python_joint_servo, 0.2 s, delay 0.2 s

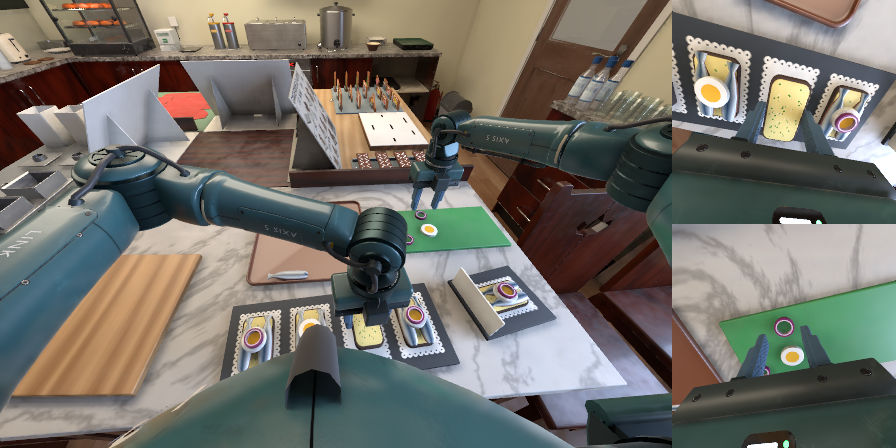R joints 94 36 -109 65 -80 77 26, 582 -277 54, 0 0 -100, 2 -100 0, 46. L joints 87 3 -97 110 -95 83 -68, 284 -69 55, 0 -1 -100, 7 -100 1, 49. Torso joints 389. Base. Camera 110 -5 470, 70 -5 -71, -7 -100 0
right.servo_j([1.643, 0.621, -1.895, 1.130, -1.395, 1.342, 0.462])
right.gripper.move(0.046)
left.servo_j([1.522, 0.045, -1.699, 1.928, -1.663, 1.453, -1.179])
left.gripper.move(0.049)
torso.move(0.389)
base.move(0.000, 0.000, 0.000)

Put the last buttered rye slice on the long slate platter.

right.servo_j([1.643, 0.621, -1.895, 1.131, -1.396, 1.342, 0.463])
left.servo_j([1.476, 0.039, -1.757, 1.908, -1.725, 1.412, -1.181])
left.gripper.move(0.048)
